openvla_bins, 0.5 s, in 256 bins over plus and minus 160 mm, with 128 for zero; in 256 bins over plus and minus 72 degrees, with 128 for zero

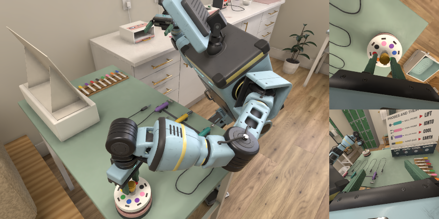R -45 -402 1100, -45 76 -47, -88 -27 40, 110. L -102 225 642, -1 76 65, -49 56 -67, 37. Base. Camera 685, 0 -77 -63

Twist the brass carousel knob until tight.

128 128 128 128 128 128 255 128 128 128 128 128 128 1 128 128 128
